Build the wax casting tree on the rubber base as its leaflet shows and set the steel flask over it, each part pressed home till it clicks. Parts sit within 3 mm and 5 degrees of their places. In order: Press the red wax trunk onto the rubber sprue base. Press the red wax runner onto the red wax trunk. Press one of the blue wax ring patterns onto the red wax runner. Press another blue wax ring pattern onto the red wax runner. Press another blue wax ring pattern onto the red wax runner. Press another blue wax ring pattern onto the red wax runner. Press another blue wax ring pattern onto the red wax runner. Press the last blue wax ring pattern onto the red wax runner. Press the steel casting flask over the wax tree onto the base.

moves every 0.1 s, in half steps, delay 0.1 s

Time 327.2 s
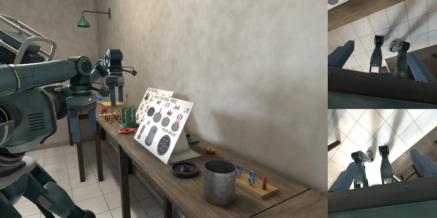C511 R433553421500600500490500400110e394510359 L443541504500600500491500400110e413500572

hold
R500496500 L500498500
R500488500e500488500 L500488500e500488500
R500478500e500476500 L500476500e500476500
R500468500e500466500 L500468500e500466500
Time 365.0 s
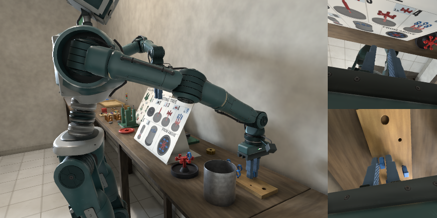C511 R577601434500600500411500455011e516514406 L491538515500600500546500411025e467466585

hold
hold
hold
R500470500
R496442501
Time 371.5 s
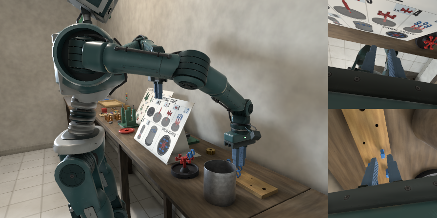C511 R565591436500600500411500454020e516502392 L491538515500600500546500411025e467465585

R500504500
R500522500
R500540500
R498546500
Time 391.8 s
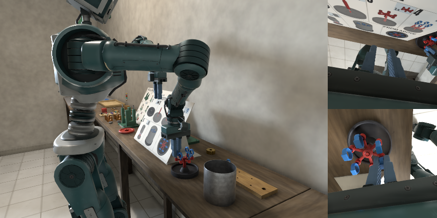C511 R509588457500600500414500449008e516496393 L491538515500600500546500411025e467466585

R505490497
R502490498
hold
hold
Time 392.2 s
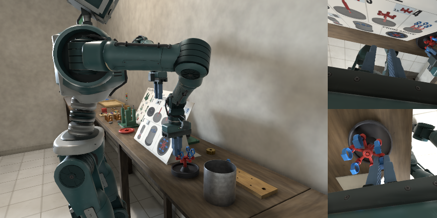C511 R510587456500600500414500449007e516496392 L491538515500600500546500411025e467466585

hold
R500504500
R500508500500500498510
R500506500500502500507
hold
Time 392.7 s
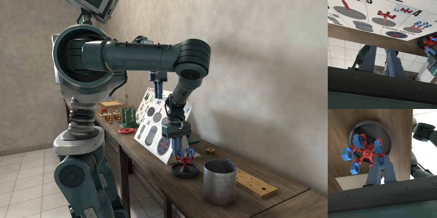C511 R510588456500600500414500449011e516496392 L491538515500600500546500411025e467465585

R500500500500500500500
hold
hold
hold
R502474500
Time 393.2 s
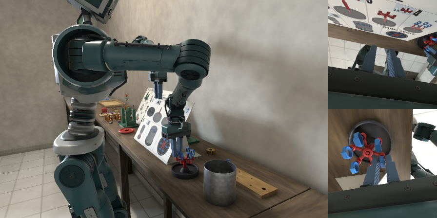C511 R509588456500600500414500449014e516496392 L491538515500600500546500411025e467465585

R502442500
R500416498e495444483
R507410495500500500505
R535444484
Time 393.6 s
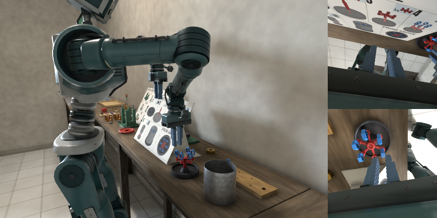C511 R510577456500600500414500449014e516489390 L491538515500600500546500411025e467465585

R568486473500502500500
R587520480500504500500
R592538498500504502500
R591544512500504500500
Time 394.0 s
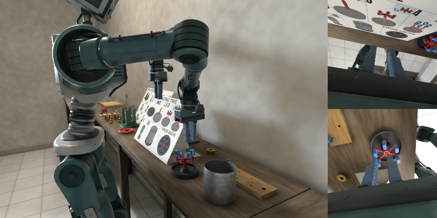C511 R525572452500600500413500451019e514486385 L491538515500600500546500411025e467465585

R592544520
R591544524500502498500e515528553
R591544524500504500500
R591544524
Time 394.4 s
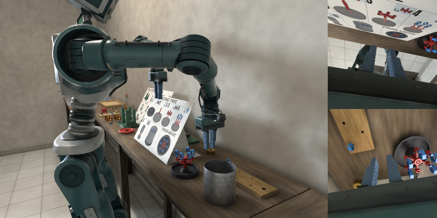C511 R545582456500600500412500453019e517493394 L491538515500600500546500411025e467465585

R587542523502502498500
R568534520502502498500
R551526513500502498500
R527514509
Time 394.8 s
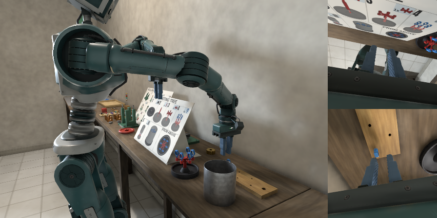C511 R561590460499600500411499454019e518502407 L491538515500600500546500411025e467465585

hold
R500500500
hold
R500504500
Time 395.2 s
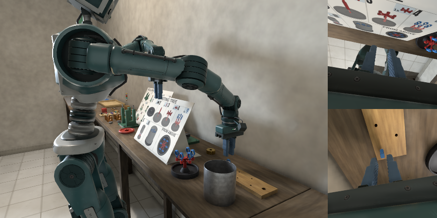C511 R564591461500600500411500454019e518504411 L491538515500600500546500411025e467465585

R500522500
R500540500
R500546498
R500544500
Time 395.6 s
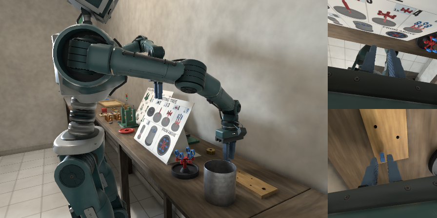C511 R564597461500600500411500454019e518507412 L491538515500600500546500411025e467465585

R500526500
hold
R500500500
R500500500500500500480
hold
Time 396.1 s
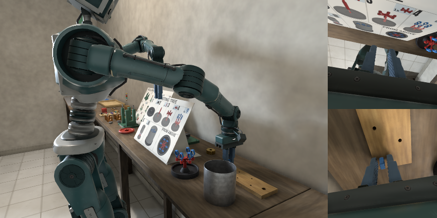C511 R564601461500600500411500454019e517511414 L491538515500600500546500411025e467465585

hold
hold
hold
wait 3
R498470500
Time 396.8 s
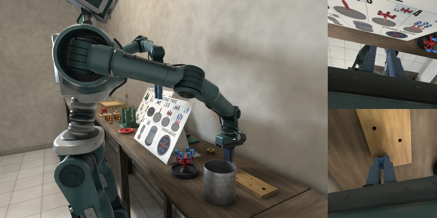C511 R564601461500600500411500454007e517511414 L491538515500600500546500411025e467465585

R492442497
R468430486
R437434477500498500500
R419442474500496500500
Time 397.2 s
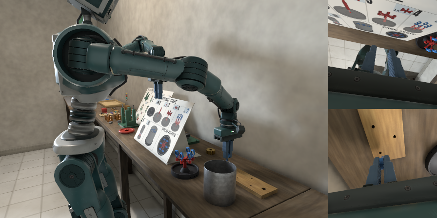C511 R561591460500600500411500454007e518503407 L491538515500600500546500411025e467465585

R411450477e491446434
R407454488500498502500e492452452
R405452500500496502500
R405454512498496502500
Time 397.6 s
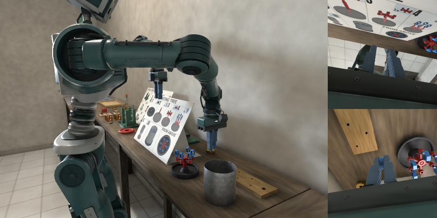C511 R542580456501600501412501452007e517492393 L491538515500600500546500411025e467465585

R409454523498496502500
R407464531
R413480532500496502500
R441514522
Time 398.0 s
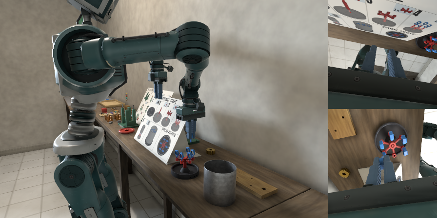C511 R522570460500600500413500450007e516486392 L491538515500600500546500411025e467466585

R472540511
R491534503
hold
R500502500
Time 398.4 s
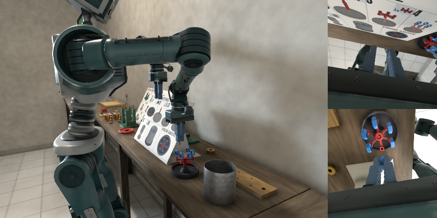C511 R513575463500600500414500449007e517489396 L491538515500600500546500411025e467466585

hold
R500504500
R502524498500502500500
R504546499e501520506
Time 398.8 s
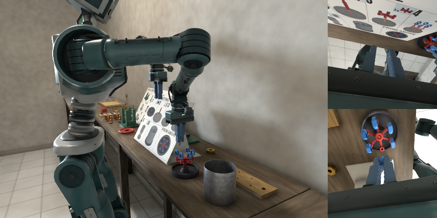C511 R513576463500600500414500449007e517489396 L491538515500600500546500411025e467466585

R502550498e502526513
R500544498e501524508
R500536500e501522508
R500530500e501514506
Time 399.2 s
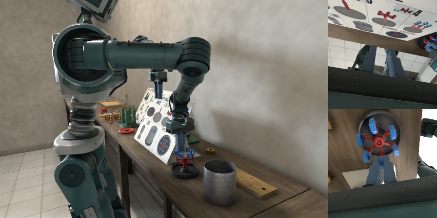C511 R514586463500600500414499450007e518494398 L491538515500600500546500411025e467465585

R500528500e501516508
R500530498
R501530496500500500500
hold
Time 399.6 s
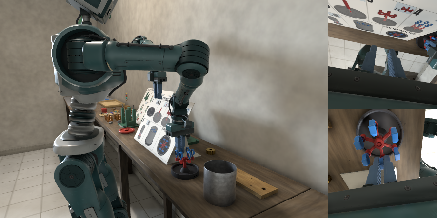C511 R514588463501600500414500450008e518496399 L491538515501600500546500411025e467466585

R501518494
R501508494
R501498496
R501490496
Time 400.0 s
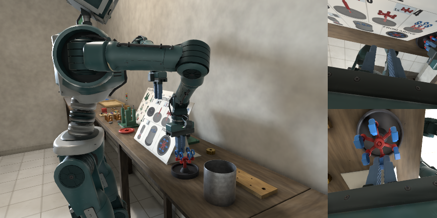C511 R514588463500600500414500450008e518496399 L491538515500600500546500411025e467466585

R500490498
hold
hold
hold
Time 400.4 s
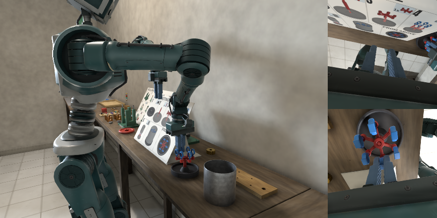C511 R514587463500600500414500450008e518495398 L491538515500600500546500411025e467466585

R500502500
R500506500500500500510
R500506500500500500507
hold
hold
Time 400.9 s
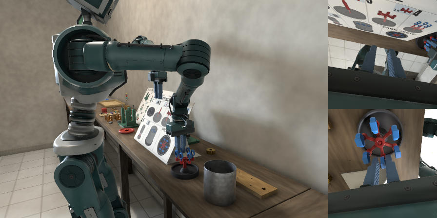C511 R514588463500600500414500450015e518495398 L491538515500600500546500411025e467466585

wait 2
R500470500
R503444494500498500540
R515444472500490500540
R528464446500478500540
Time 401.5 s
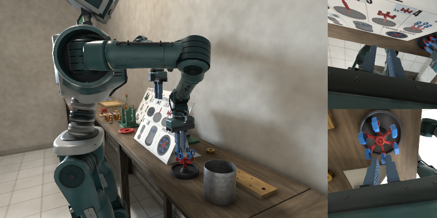C511 R514582462500600500414500449019e518492396 L491538515500600500546500411025e467466585

R539480428500470500540
R545492416500466500540e472478428
R548496411500464500540
R548496411498462500540
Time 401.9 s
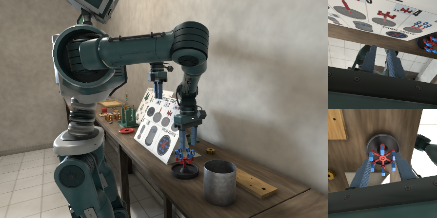C511 R522576448500600501426501433055e513487382 L491538515500600500546500411025e467466585

R548496411498462500540
R548496411500462500537
R548496411500462500500
R545496414498464500500
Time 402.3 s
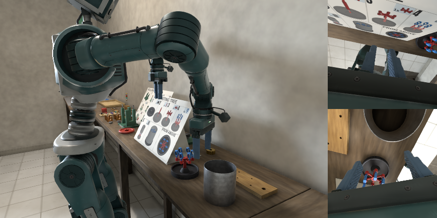C511 R532575429500600501447501415091e505485368 L491538515500600500546500411025e467465585

R536498431498470500500
R527498450500478500500e485496483
R515498474
hold
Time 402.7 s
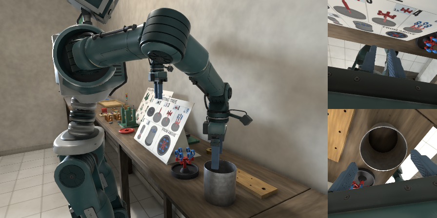C511 R539575413500600501467501406110e499485361 L491538515500600500546500411025e467465585

R500500500
hold
R500504500
R504522503
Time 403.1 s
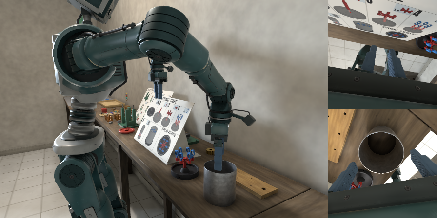C511 R540575412500600501468501405110e498485361 L491538515500600500546500411025e467465585

R506540503498498500500
R504548503
R500550500500500500500e507534505
R500550500e503536505
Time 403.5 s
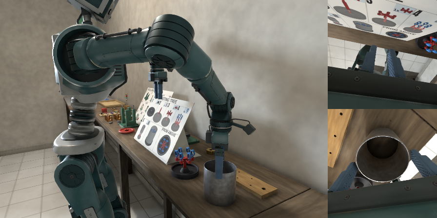C511 R541583413500600500469500405110e501488363 L491538515500600500546500411025e467465585

R500548500
R502546502
R500548500
R500546500
